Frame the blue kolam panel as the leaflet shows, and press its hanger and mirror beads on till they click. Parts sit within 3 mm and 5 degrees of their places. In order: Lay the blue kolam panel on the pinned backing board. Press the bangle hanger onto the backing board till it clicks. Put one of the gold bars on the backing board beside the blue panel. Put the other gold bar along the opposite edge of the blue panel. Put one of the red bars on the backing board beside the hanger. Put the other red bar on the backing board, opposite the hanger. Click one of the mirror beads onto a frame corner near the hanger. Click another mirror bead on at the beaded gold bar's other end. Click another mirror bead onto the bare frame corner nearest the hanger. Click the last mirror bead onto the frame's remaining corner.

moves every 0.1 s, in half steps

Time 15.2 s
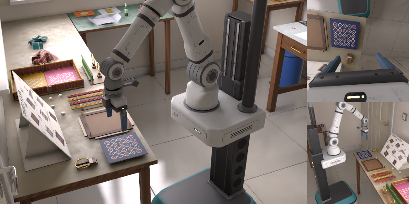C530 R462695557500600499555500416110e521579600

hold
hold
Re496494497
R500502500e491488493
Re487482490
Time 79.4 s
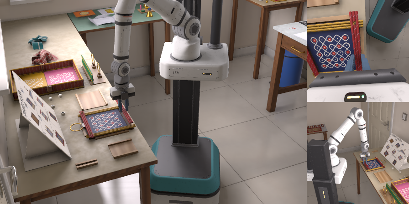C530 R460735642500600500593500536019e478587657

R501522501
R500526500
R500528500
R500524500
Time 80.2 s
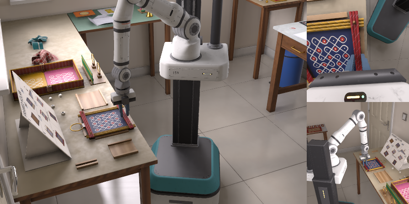C530 R460742643499600500593501536019e474593654

hold
hold
hold
hold
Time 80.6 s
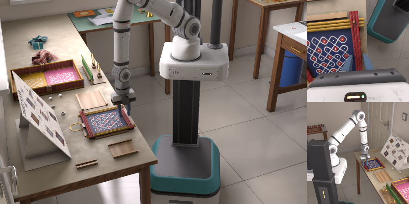C530 R460742643500600500593500536031e474593654

hold
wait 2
R500486500
R497472500
R485452508
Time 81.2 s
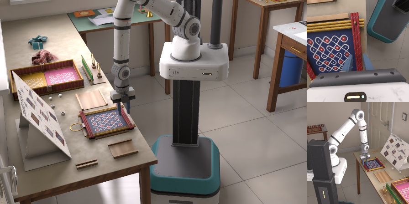C530 R460738643499600500593501536031e476590655

R464442519
R429458533
R400482547
R384498554500502497500
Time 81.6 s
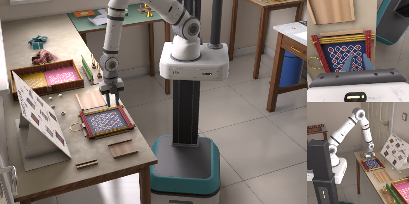C530 R443731650500600500593500536031e473585666

R382502555
R382502555
R382500555
R382500555
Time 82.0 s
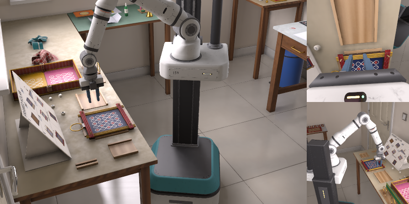C530 R418731662501600500593499536031e463592677

R382502555
R382502555
R382502555
R382500555
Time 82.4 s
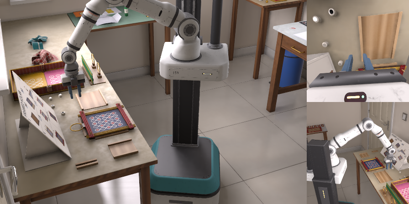C530 R393731673501600500593499536031e453602686

R384502554
R384502554
R387502554
R398500547
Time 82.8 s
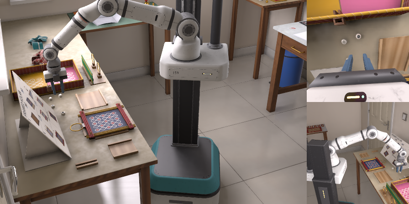C530 R369731685501600500593499536031e445618693

R414500538
R440500527
R464500516
R482498508
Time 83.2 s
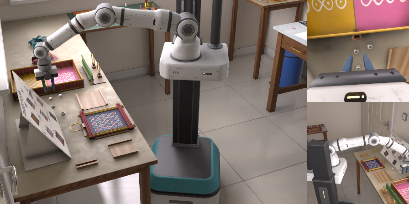C530 R357731690501600500593499536031e440632697

R493500502
hold
hold
hold
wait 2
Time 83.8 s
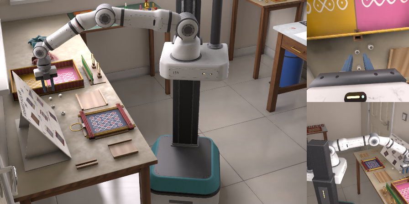C530 R357731690500600500593500536031e440633697

R500508500
R500520497
R501536496
R501544496
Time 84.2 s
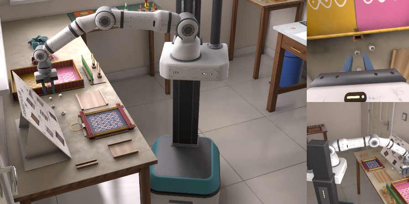C530 R357737689501600500593499536031e440636697

R500542497
R499534499
R500526500
R500518500
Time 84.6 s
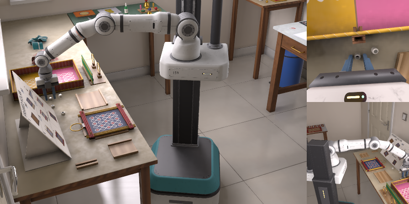C530 R357744689500600500593500536031e439643697

R500510500
hold
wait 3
R500500500500500500469
hold
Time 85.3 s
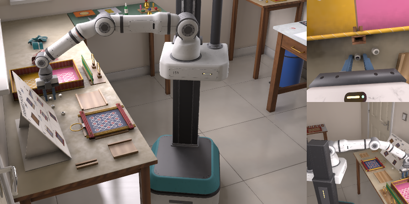C530 R357744689500600500593500536031e439644697

hold
hold
hold
hold
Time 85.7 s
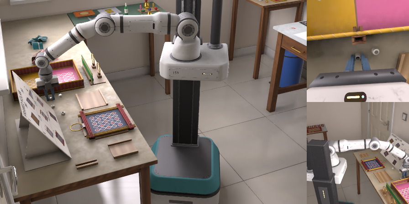C530 R357744689500600500593500536019e439644697

R500492500
R500478500
R509460490
R523444472
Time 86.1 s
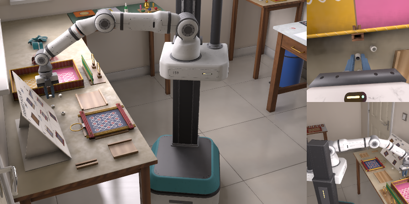C530 R358739688500600500593500536019e439639696

R544446443
R565470413
R581492396500498500500
R587500390
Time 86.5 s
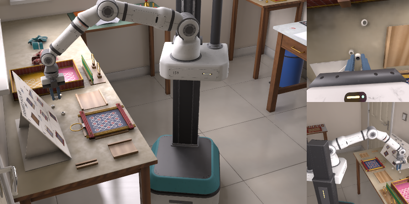C530 R373733669500600500593500537019e444621687

R587500390500500500500
R585500391
R585500391
R585498391
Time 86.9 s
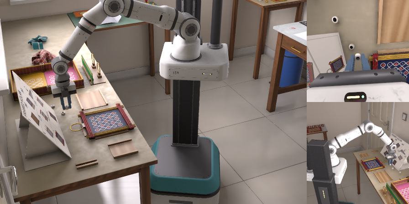C530 R391734646500600500593500536019e452612673

R585500391
R585500391
R585500391
R585498391
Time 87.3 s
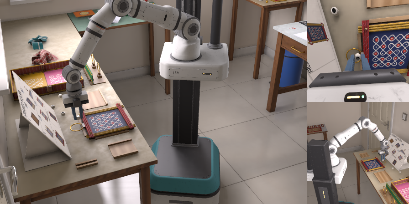C530 R410733623500600500593500536019e461607659

R581500398
R572500409500500500500
R556500429
R537500453
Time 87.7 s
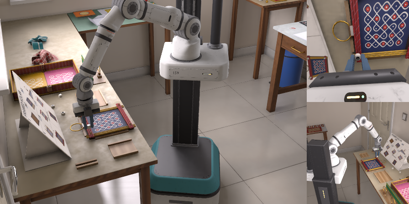C530 R424734605500600500593500536019e470606647

R520500475
hold
hold
hold
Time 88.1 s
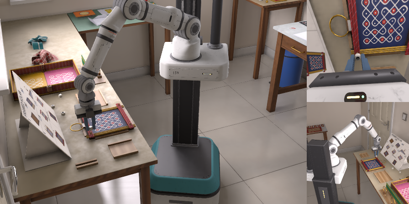C530 R425734603500600500593500536019e471607645

R500500500
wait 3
R500506497
R498512493
R498518496
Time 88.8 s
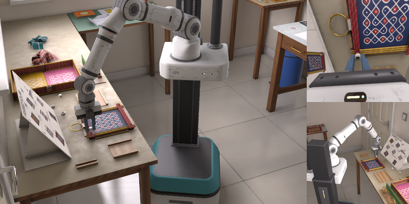C530 R425735603500600500593500536019e471608644

R499520499
R500520500
R500518500
R501520499
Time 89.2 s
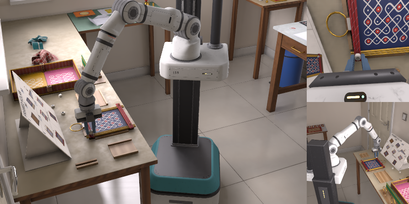C530 R425739603500600500593500536019e470611643

R501518499
R501524499
R501528499
R501528499
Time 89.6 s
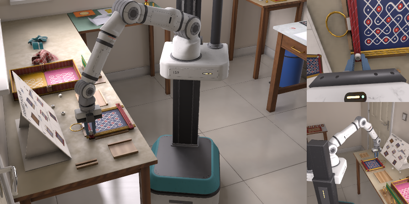C530 R425739603499600500593500536019e470611643

hold
hold
R501512499
R500500500499500499513
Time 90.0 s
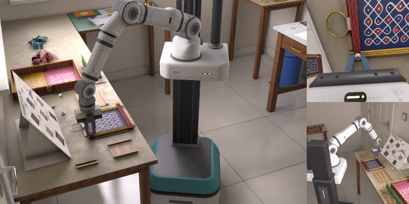C530 R425739603499600500593500536019e470611643

R500496500
hold
hold
hold
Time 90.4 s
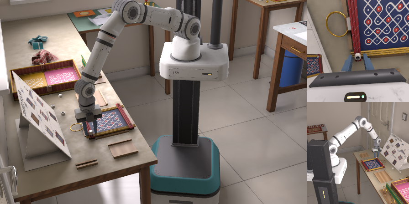C530 R425739603500600499593500536032e470611644

hold
R500486500
R497472506
R484462529
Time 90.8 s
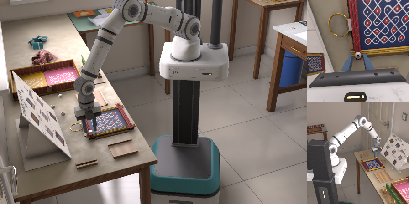C530 R424735604500600499593500536032e470608645

R467464557
R448476588
R436490609
R431498618
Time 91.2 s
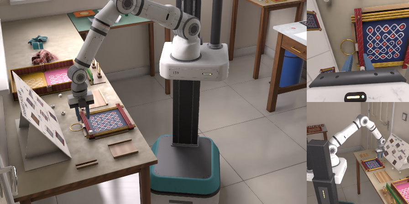C530 R413731623500600499593500536032e465603655

R431500618
R431500618
R429500617
R429500617
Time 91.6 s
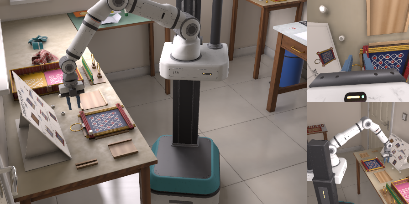C530 R398731648500600499593500536032e457604670

R431500618503498500500
R431500618
R429500617
R431500618
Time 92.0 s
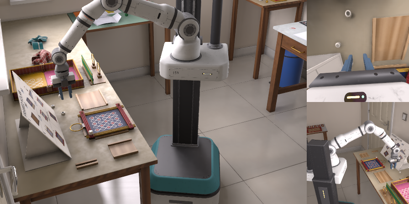C530 R383731673500600500593500537032e450609685

R432500617
R440500605
R448500588
R463500561
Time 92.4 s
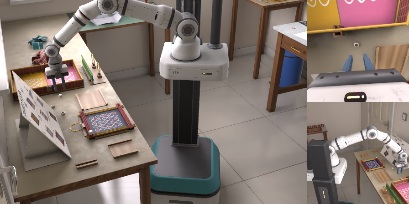C530 R370731693500600500593500537032e445617698

R476500538
R488498516
hold
hold
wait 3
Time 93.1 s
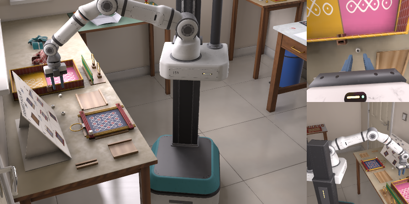C530 R368731697500600501593500537032e444619701

hold
R501510501
R501524501
R502540504497502500500
R502546504
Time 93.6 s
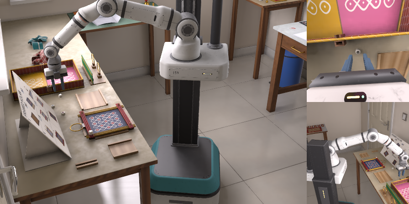C530 R368735697500600500593500537032e443622701

R503544503
R500536500
R500528500
R500520500
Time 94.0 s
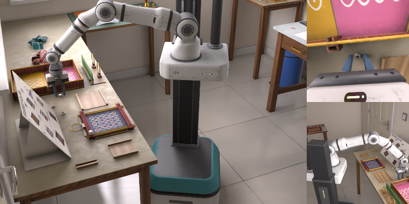C530 R368743697500600499593500536032e441628701

R500512500
hold
hold
hold
hold
